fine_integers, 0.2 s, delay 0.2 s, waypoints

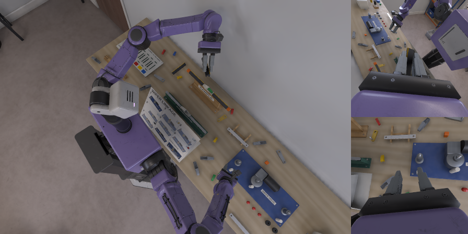R 382 -431 932, 61 21 -76, 33 -94 0, 42. L 512 11 1281, -52 -66 -54, -83 54 13, 19. Base. Camera 107 -314 2102, 17 26 -95, 81 -58 -1
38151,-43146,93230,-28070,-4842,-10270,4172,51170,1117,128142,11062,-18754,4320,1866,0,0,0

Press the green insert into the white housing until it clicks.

31348,-42561,86127,-27687,-5825,-10065,4172,51127,1047,128201,11072,-18795,4359,0,-3,0,-2
